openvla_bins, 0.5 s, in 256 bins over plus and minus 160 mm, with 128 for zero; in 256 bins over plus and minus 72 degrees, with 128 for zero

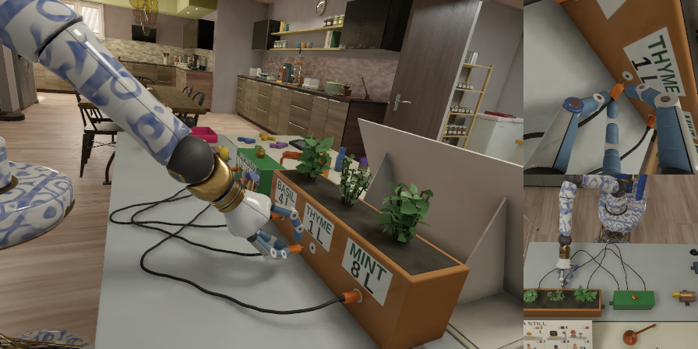R 41 139 591, 61 64 46, 63 -3 -78, 19, tips 0 -10 147, 28 16 147, -8 8 146. Base. Camera 376, 11 -94 -33

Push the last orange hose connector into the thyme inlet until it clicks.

142 130 133 128 126 129 7 128 128 128 128 128 128 128 128 128 128 128 128
